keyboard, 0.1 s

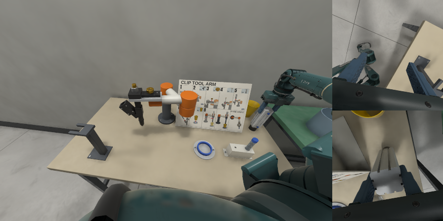R 565 416 471, -1 100 -1, 97 0 -25, 45. L -473 271 70, 0 100 1, -5 -1 100, 78. Base. Head -22 41. Camera 566, 0 65 76, 100 0 0

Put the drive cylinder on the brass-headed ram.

R> r6 x10
